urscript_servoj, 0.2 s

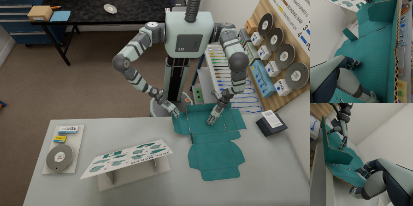R joints 97 34 20 116 -43 22 -100, 441 -72 928, 28 35 -89, 57 69 45, 41, tips 10 14 104, 18 68 105, 4 68 105, -10 68 102. L joints 106 -5 -23 113 -50 34 -45, 437 188 874, 0 -1 -100, -84 54 -1, 81, tips 13 10 103, 18 -89 104, 4 -90 105, -11 -90 102. Torso joints 831. Base. Camera 909 -198 1874, -50 0 -86, 0 100 0
servoj([1.6934, 0.6004, 0.3492, 2.0277, -0.7492, 0.3771, -1.7457]) # right
rq_move(124) # right
set_thumb([0.010, 0.014, 0.104]) # right
set_index([0.018, 0.068, 0.105]) # right
set_middle([0.004, 0.068, 0.105]) # right
set_ring([-0.010, 0.068, 0.102]) # right
servoj([1.8420, -0.0913, -0.4031, 1.9660, -0.8730, 0.5915, -0.7901]) # left
rq_move(0) # left
set_thumb([0.013, 0.010, 0.103]) # left
set_index([0.018, -0.089, 0.104]) # left
set_middle([0.004, -0.090, 0.105]) # left
set_ring([-0.011, -0.090, 0.102]) # left
set_torso([0.831])
set_base([0.000, 0.000, 0.0000])

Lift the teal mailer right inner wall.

servoj([1.8370, 0.5324, 0.3773, 2.1111, -0.5866, 0.4672, -1.5869]) # right
rq_move(128) # right
set_thumb([0.011, 0.015, 0.104]) # right
set_index([0.018, 0.067, 0.105]) # right
set_middle([0.004, 0.067, 0.105]) # right
servoj([1.8278, -0.1091, -0.4001, 1.9299, -0.8239, 0.5428, -0.7284]) # left
rq_move(2) # left
set_thumb([0.013, 0.011, 0.103]) # left
set_index([0.018, -0.089, 0.105]) # left
set_middle([0.003, -0.093, 0.106]) # left
set_base([0.000, 0.000, 0.0002])
